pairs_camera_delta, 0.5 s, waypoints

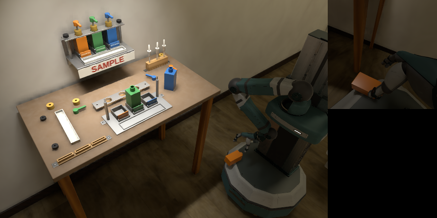R 512 245 1697, -32 80 51, -45 -60 66, 88, tips 15 -5 124, 21 98 125, 4 98 125. Base. Camera 1720, 2 -74 -67

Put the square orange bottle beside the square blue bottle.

position x=-1 y=+36 z=+33 grip=+1 thumb thumb_x=+0 thumb_y=+0 thumb_z=+0 index index_x=+0 index_y=+0 index_z=+0 middle middle_x=+0 middle_y=+0 middle_z=+0 | base forward=+0 left=+0 turn_left=+0.0
